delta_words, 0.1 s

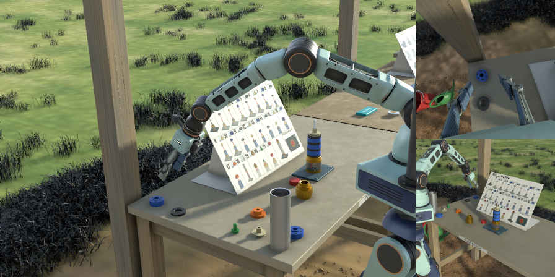R -160 721 1637, -44 85 28, 54 0 84, 74. Base. Camera 1656, -2 35 94, 100 4 0

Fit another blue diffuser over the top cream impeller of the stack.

R left 34 down 33 away 4 tipaway 2 ccw 2 tipleft 3 B500500500
